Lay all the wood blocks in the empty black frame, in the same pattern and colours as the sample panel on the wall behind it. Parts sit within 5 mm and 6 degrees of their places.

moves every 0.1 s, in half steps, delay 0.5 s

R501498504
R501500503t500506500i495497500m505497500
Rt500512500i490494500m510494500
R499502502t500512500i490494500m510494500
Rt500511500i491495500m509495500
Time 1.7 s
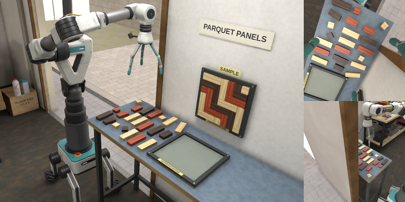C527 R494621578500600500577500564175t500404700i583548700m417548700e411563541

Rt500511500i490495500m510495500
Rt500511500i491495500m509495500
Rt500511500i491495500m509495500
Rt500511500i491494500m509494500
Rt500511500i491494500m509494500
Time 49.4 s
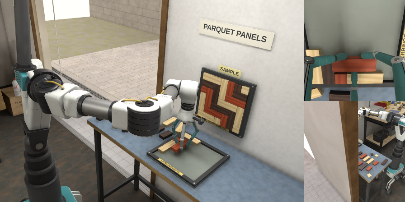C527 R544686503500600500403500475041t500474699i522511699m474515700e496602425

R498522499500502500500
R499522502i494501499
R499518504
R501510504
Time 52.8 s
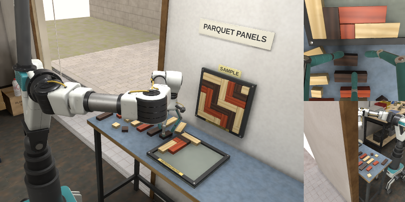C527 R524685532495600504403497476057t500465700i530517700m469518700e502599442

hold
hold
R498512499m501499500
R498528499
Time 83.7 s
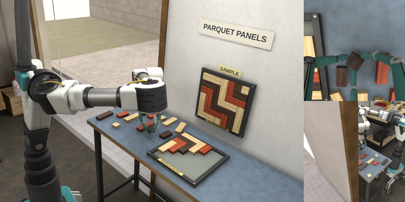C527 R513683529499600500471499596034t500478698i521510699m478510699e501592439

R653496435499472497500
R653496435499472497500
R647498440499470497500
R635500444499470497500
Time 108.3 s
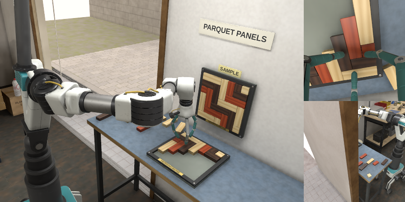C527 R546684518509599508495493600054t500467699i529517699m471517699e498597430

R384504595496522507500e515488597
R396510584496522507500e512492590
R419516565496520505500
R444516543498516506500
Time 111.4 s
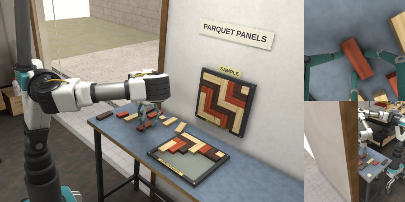C527 R501694554500600500526500596055t500466699i530517699m471517699e505595466

Rt500501500i498499500m502499500
Rt500503499i493496498m506497498
R498484499m505498499
R498460499t500504499i492495498m506498499
R504442493500506500500e494472486
R517438480500516500500e493472468
R539452456500532500500m504500500e492478447
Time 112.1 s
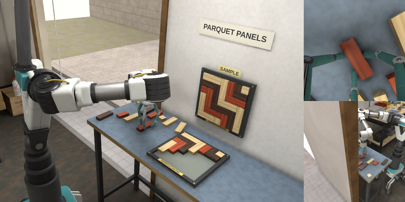C527 R501694554500600500526500596046t500471699i527515700m475514699e505595466

R565470426500548500500
R587486404498558499500m504501499
R597494392498564499500
R600498389498566499500e483516407
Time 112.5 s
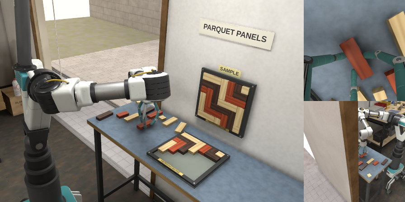C527 R502688553500600500528500596043t500472699i526515699m477512699e505591464

R600496389500568500500e480516412
R598496388500568500500e478514417
R598496388499568497500e477514426
R599498387498566499500e479516439
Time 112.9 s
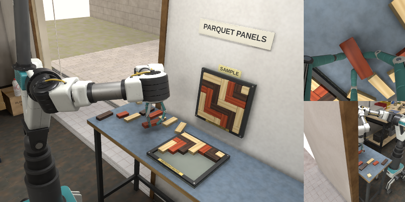C527 R511683544500600500549500587043t500472699i526515699m477512699e504590454

R598498388498566499500e481514448
R600496389498566499500
R598498388499566497500i493495498m505502499
R595500392499566497500
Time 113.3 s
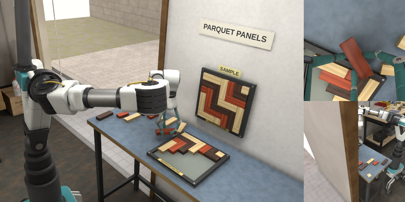C527 R530683523499600500581500558043t500472699i526515699m477513699e499593436

R588500400499566497500i493496498m504498499
R572502418498562499500e499506496
R552508441498552499500e501506503
R530510463499536497500e505504506
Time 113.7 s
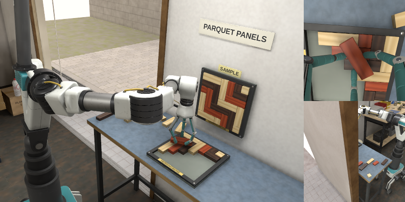C527 R546683506499600500596501528043t500472699i526515699m477513699e497595429

R514504483
hold
hold
hold
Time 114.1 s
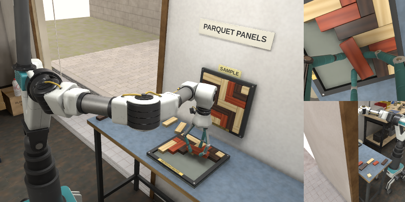C527 R562684487499600500599501485043t500473698i526515699m477512699e496597425

R497502501i493496499m505500500
R497506501500498500500
R497512501
R497518501
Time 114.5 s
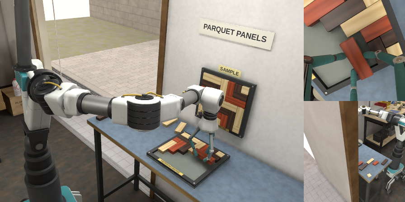C527 R565685484500600500597500474042t500473698i526515699m477511699e495597425

R497522501
R497522501
R497516501
Rm504502499
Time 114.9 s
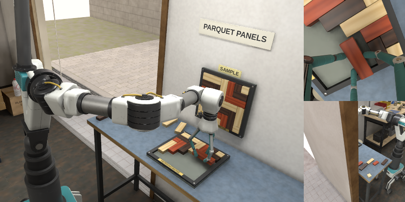C527 R566687484500600499597500475042t500473698i526515700m477511699e496598425

hold
hold
R496498501t500501500i494497499m503501499
Ri498499500m501500500
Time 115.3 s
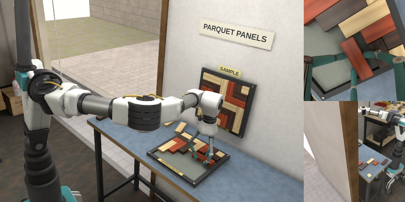C527 R566691484500600499597500475041t500473698i527514700m478511699e496599426

Rt500499500i501500500m499500500
R496498499503500499500t500498500i501500500m499501500
R495496496512500489500t500497500i501501500m498501500
R493492496522502478500t500497500i502501500m498502500
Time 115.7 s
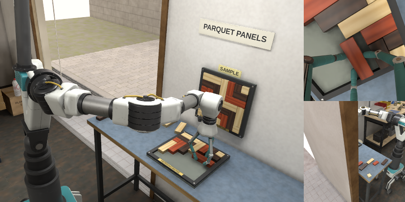C527 R566691484500600500597500475041t500474698i527514700m478511699e496599426

R496488499526502472500t500495500i504502499m495504500
R502486507524502476500i502502499m494505500
R512490516517500485500t500497501
R515496519t500498501
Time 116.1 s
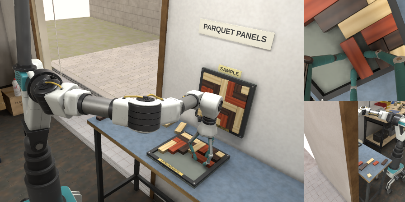C527 R566692485501600501597499475045t500472698i528515700m476511699e495600424

R513496519
R508494513500500500500
R502482507497500503500
R498468506492498506500e515480526
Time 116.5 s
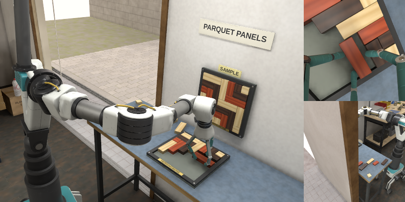C527 R567690486515598515596490473056t500467699i531517699m470516699e489603413

R493464521492492506500
R484468543492484504500
R471480579491472501500
R461488616492460499500e536478572
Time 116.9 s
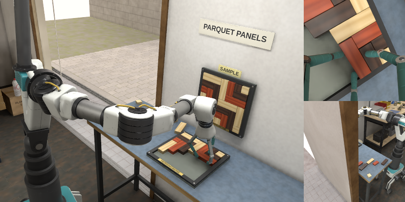C527 R569689488515598516596490473057t500465699i531518699m470517699e490603415

R454494639489454501500
R450496650489452501500
R449496649489452501500
R447496649491450503500e535486620
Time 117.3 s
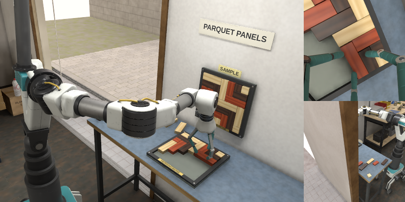C527 R567685494512599512598491481057t500465699i531518699m470517699e493599421

R449498649491450503500e530488629
R450498650491450503500e523490633
R452504640490452505500e518502636
R456510625490454505500e510508627
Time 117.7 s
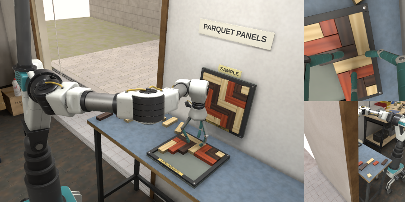C527 R560684518508599509599491509057t500465699i531518699m470517699e500595437

R465514596492460506500e505514604
R477516566494468505500e501516576
R485510535497480503500
hold
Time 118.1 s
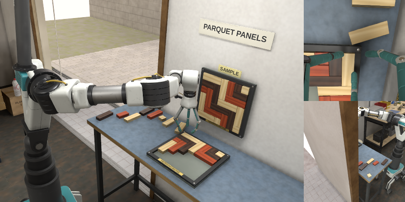C527 R551685542504600504593495537057t500465699i531518699m470517699e505593460

hold
hold
hold
R497512501i499500500
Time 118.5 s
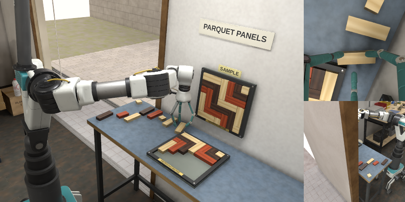C527 R547688555500600500583500555057t500465699i531518699m470517699e505595474

R497528501501500498500
R497534501
R498528499
hold
hold
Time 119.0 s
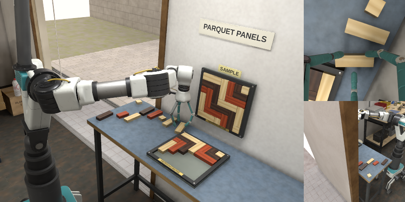C527 R547688556500600500583500556057t500465699i531518699m470517699e505595475

hold
hold
R497498501t500505500i496498500m504498500
hold
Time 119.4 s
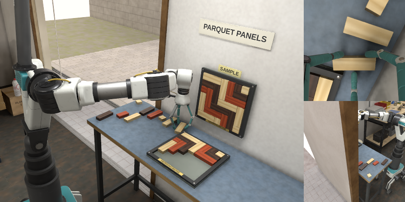C527 R547693556501600500582499557056t500465699i530518699m470517699e506598475

Rt500505500i496498500m504498500
Rt500504500i496497500m504498500
Rm500501500
Rt500503499i496498499m505497499
Rt500503499i496499499m507496499
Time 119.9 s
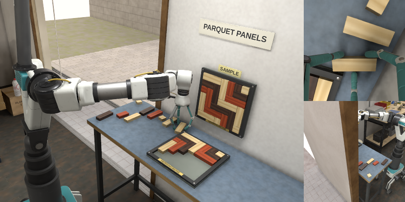C527 R547694556501600501583499556052t500468699i528517699m472516699e506598475

Rt500504499i495499499m509494498
R496484499
R496462501m506495498
R497442489500494500500i495500499
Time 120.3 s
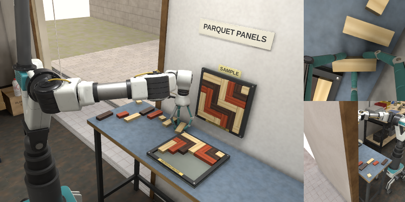C527 R547694556501600501583499556045t500472699i525514699m473515699e506598475

R499436470500482500500e498476468
R503450436500466500500i496501500e498478441
R508470396500450500500e497490405
R511486365500440500500i496498499m508496498e492504378
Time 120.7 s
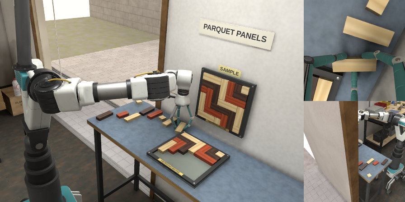C527 R547692556501600501583499556043t500474699i523513699m474515699e506597475

R510494348499434502500e484510365
R511496344499430502500e478516369
R511496344500430500500e471514373
R511498344498430499500
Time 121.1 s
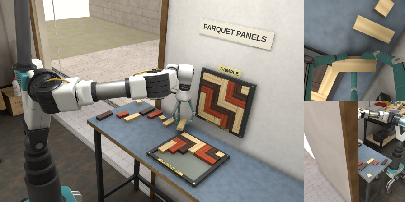C527 R547684550501600501575499566043t500474699i523513699m473515699e505594470

R510498342498430499500i496501500m507495499
R510500348498430499500
R509500360498430499500
R507504385498434499500
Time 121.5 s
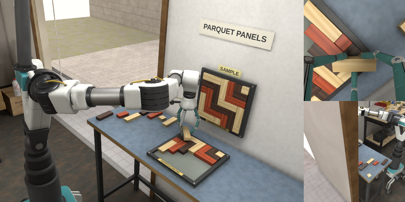C527 R550683521500600502540498592042t500474699i523512699m474515699e502595442

R505508418498446499500
R501510450499462502500
hold
R499502491498492499500
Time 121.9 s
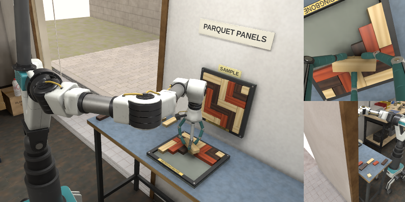C527 R553684495500600501501499600042t500474699i522512699m473515700e495599423

hold
hold
R496496501
hold
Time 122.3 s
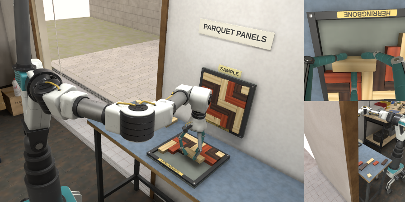C527 R553685484499600501475498597042t500474699i522512699m473515700e491601416

R495504503i496502499m507494498
R495514503500502500500
R494522505i497499499m508496499
R494524505
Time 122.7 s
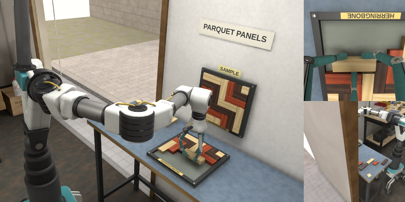C527 R554686484500600500475499597042t500474699i522512699m473515700e491602416

R492518504
R492512504e501496503
R494506505e501498503
Re501498503
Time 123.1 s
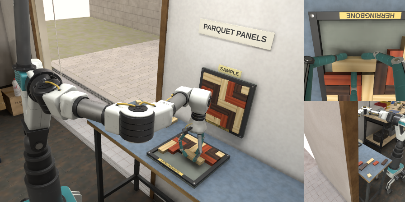C527 R553688484499600500475499597042t500474699i522513699m473514700e491602416

hold
hold
hold
R496498501t500502500i498500500m503498499
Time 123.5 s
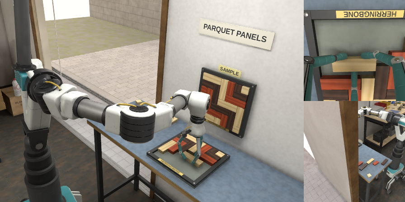C527 R553691485500600500475499597041t500474699i522511699m473515700e491602417

R496498499502500501500t500501500i500499500m501500500
Rt500499500i501501500m499501500
R496498499503500497500t500498500i502501500m499501500
R494496498511500487500t500497500i502502500m498501500
R492492498520498477500t500497500i503502500m498501500
R496490499523498474500t500494500i505504500m497502499
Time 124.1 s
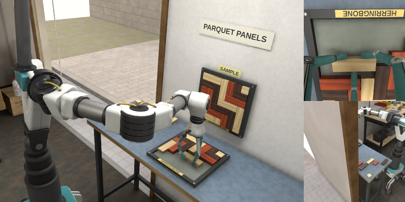C527 R553691485500600501475499597042t500474699i523511699m473515700e491602417

R504488508522498476500i505504500m498501499
R512492516t500496500m500501499
R517496520509500492500i501502500
R514496517503500497500
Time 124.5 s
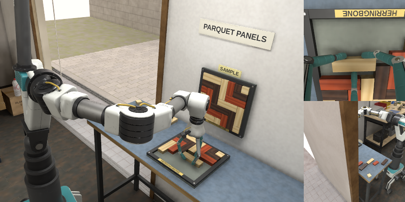C527 R553691485503600504475497597047t500471699i525512699m471516700e488604412

R509494511
R502480507497500503500
R498468508494500506500
R489464522494502506500
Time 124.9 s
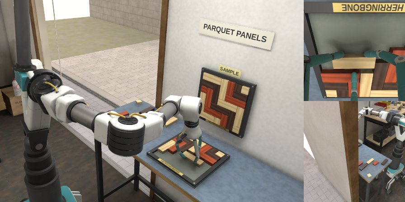C527 R554690487515598515473489596056t500466699i530516699m469518699e484606407

R478470543496506505500e522480530
R459480583496510505500e534476551
R441488620496514505500e545472571
R429494645496516507500e553472592
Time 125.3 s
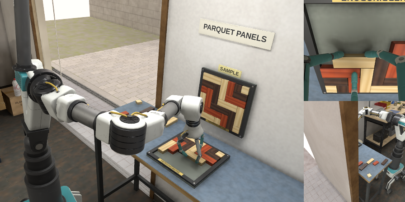C527 R556689489515598515474489596056t500465699i530517699m470518699e486605409

R424496654498518508500e553474603
R421496656498518506500e552476615
R421498656498518506500e546476619
R423498656498518506500
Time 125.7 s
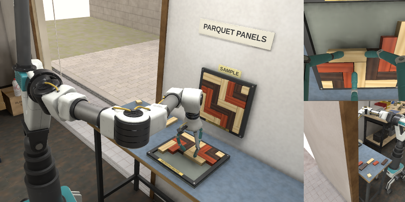C527 R552684497512599512478491597056t500465699i530517699m470518699e491601416

R422498654498518506500
R422498654498516508500e527486641
R421496656498516506500e518486648
R421496656496516505500e509492650
